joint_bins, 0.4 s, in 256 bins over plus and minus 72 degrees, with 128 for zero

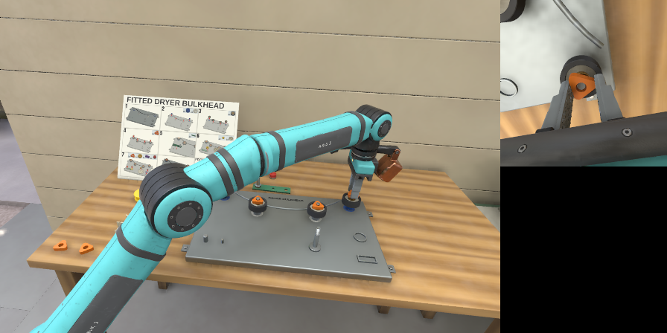R joints 33 37 51 0 92 36, 847 -520 85, 0 0 -100, 94 35 0, 28. Camera 29 -547 595, 78 36 -50, 44 -90 4

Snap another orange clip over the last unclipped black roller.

128 128 133 128 124 128 0
